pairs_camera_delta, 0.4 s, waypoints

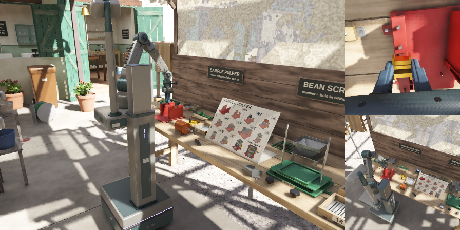R -44 -123 2062, 0 95 32, 58 26 -77, 27. Base. Camera 652, 0 -95 -31

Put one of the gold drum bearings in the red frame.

position x=+0 y=+4 z=+3 rotation rx=-0.5 ry=+0.5 rz=+0.2 grip=-26 | base forward=+0 left=+0 turn_left=+0.0
